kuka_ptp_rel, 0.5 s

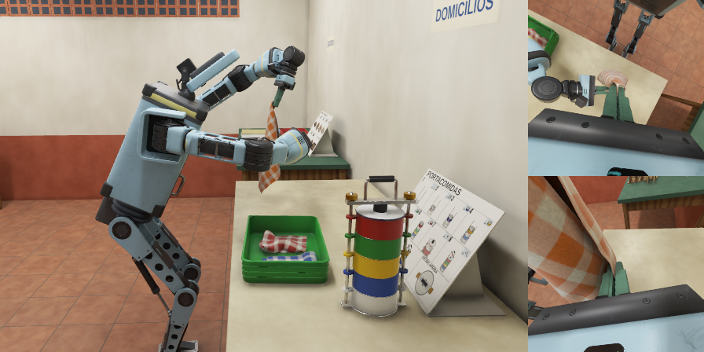R joints 107 27 -85 84 136 -57 -68, 503 37 189, -28 82 -50, 95 31 -1, 2. L joints 151 5 -101 53 143 -115 -114, 479 38 430, -36 -7 -93, -18 98 0, 2. Torso joints 412. Base. Camera 264 -1730 580, 9 96 -25, 100 -9 0

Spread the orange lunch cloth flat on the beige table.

R: PTP_REL {A1 5.13, A2 1.06, A3 -2.97, A4 0.00, A5 -1.94, A6 -0.89, A7 3.42}
R: GRIP(0.0)
L: PTP_REL {A1 -0.13, A2 0.70, A3 -1.37, A4 -0.14, A5 -2.17, A6 3.18, A7 3.94}
L: GRIP(0.2)
